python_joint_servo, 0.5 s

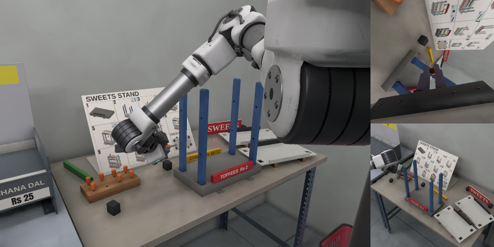R joints 38 106 -129 115 -134 95 19, 761 -113 131, 48 -73 -48, 70 -2 72, 13. Torso joints 664. Base. Camera 106 278 457, 77 -56 -31, -58 -81 1
arm.servo_j([0.656, 1.842, -2.257, 2.001, -2.343, 1.655, 0.337])
arm.gripper.move(0.013)
torso.move(0.664)
base.move(0.000, 0.000, 0.000)

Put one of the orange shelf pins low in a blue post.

arm.servo_j([0.665, 1.848, -2.270, 2.002, -2.351, 1.651, 0.325])
arm.gripper.move(0.000)
